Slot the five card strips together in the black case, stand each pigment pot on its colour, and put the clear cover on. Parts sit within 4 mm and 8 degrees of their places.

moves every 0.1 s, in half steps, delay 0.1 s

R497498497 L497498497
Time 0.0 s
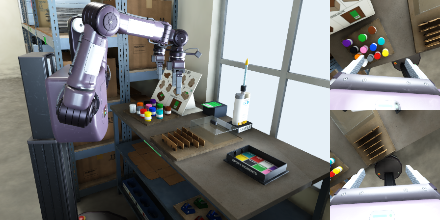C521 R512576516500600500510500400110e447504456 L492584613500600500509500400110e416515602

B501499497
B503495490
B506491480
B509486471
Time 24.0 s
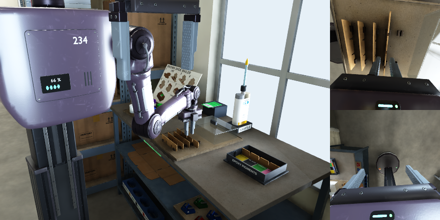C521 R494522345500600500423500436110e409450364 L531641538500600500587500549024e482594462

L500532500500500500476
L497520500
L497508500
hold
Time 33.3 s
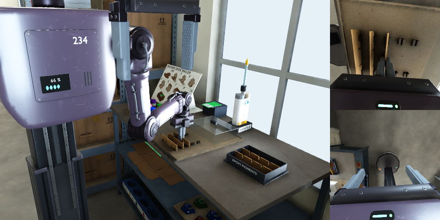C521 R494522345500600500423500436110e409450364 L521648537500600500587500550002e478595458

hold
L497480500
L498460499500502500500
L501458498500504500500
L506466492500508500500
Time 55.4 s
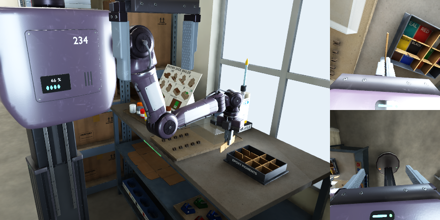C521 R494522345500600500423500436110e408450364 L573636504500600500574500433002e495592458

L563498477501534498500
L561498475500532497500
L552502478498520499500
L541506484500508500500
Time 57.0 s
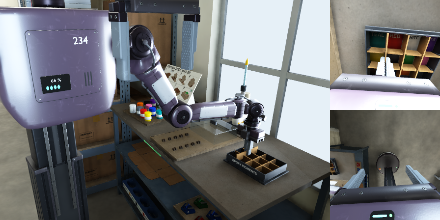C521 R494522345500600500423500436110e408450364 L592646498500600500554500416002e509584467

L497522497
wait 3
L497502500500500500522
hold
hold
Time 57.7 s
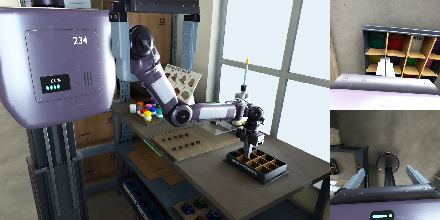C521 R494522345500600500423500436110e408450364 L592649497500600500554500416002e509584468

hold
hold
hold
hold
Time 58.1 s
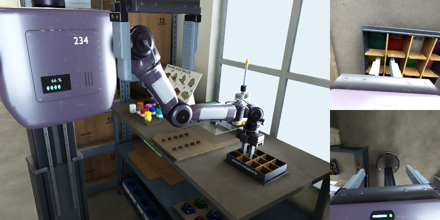C521 R494522345500600500423500436110e408450364 L592650497500600500554500416024e509584468

hold
hold
hold
L500480500
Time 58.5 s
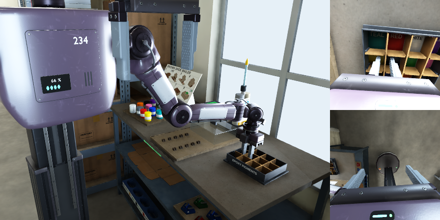C521 R494522345500600500423500436110e408450364 L592649497500600500554500416024e508584468

L497464500498498499500
L496462499498488499500
L496466502500478500500
L493466505500470500500
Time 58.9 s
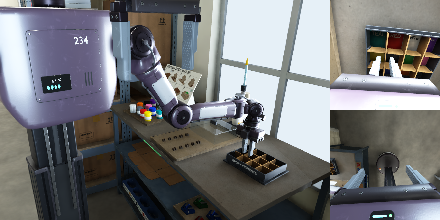C521 R494522345500600500423500436110e408450364 L592644497500600500558500418024e508584466

L491466508500466500500
L490466512500464500500
L487468515500464500532
L484472520500464500500
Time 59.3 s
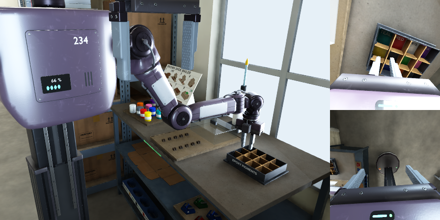C521 R494522345500600500423500436110e408450364 L591637499501600500576500435024e508585464

L481474523500466500500
L480478525500466500500
L478482526500464500500
L477484528500464500500
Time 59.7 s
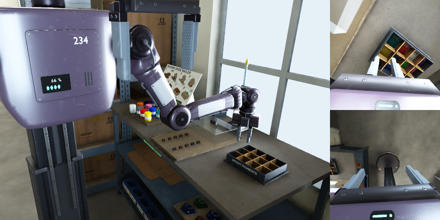C521 R494522345500600500423500436110e408450364 L587631504501600500591499459038e507586464

L477486528500466500500
L476490529500466500500
L476492529500464500500
L478492531500464500500
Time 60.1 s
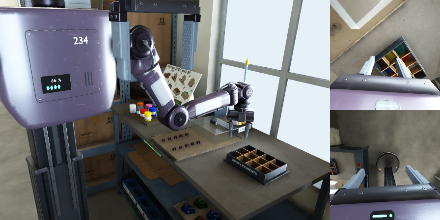C521 R494522345500600500423500436110e408450364 L583629510501600500599499485056e505586466

L478494531500466500500
L476496529500466500500
L476496529500464500500
L476496529500464500500
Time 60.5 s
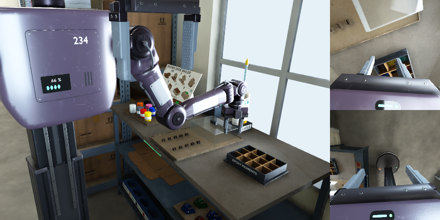C521 R494522345500600500423500436110e408450364 L578628517501600500599499513056e503587468

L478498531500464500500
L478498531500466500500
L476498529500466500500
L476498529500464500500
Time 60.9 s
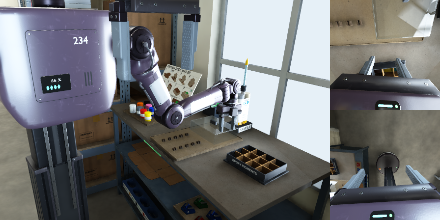C521 R494522345500600500423500436110e408450364 L573628524501600500592500540056e501587470

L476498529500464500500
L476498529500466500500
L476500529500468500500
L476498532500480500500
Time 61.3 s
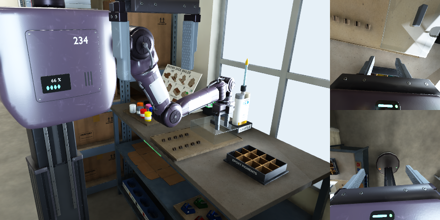C521 R494522345500600500423500436110e408450364 L568628530501600499577500563056e500586473

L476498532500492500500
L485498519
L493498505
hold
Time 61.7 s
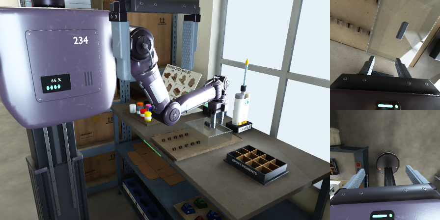C521 R494522345500600500423500436110e408450364 L564628536501600499571500571056e499586475

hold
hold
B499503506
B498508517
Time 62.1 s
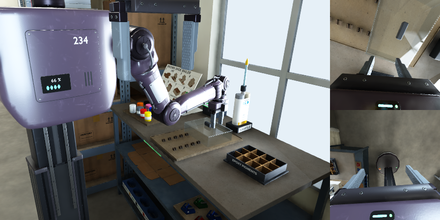C521 R494522345500600500423500436110e408450364 L564628536501600500571500570056e499586475

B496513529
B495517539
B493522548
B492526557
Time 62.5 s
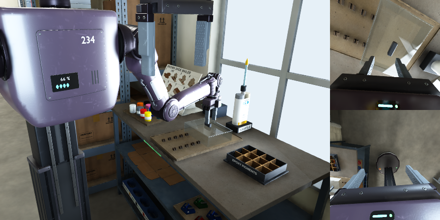C521 R503522356500600500429500430110e417450368 L558628552501600500565500576056e498585486

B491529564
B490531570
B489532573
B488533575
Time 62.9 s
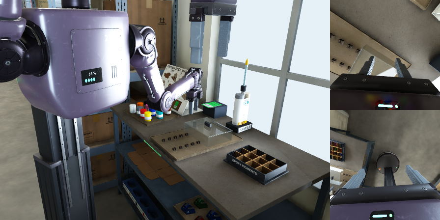C521 R522522386500600500444500417110e435450380 L537628589501600500549500587056e491586512

B488533576
B489532574
B490531569
B491529564
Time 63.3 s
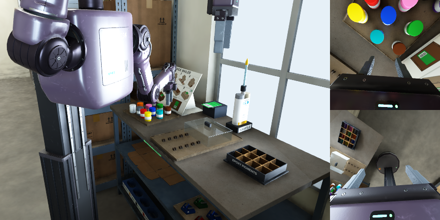C521 R536522425500600500465500406110e452450399 L503628626501600500527500596056e476586540

B492525557
B493521549
B494517539
B496513529
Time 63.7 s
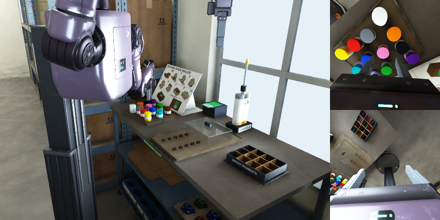C521 R541522457500600500482500402110e462450416 L472628649501600500509500600056e461586559

B498508517
hold
hold
hold
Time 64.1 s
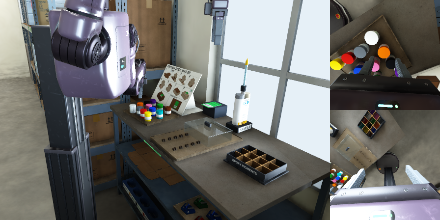C521 R540522468500600500488500401110e465450422 L461628655501600500503500600056e455586565

hold
hold
hold
hold
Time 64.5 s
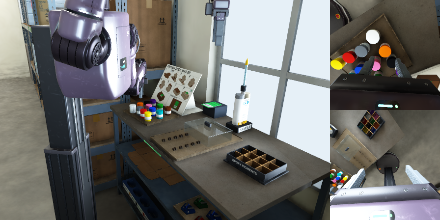C521 R541522467500600500488500401110e465450422 L461628654501600500504500600056e455586565

hold
hold
L495514496
L493532496
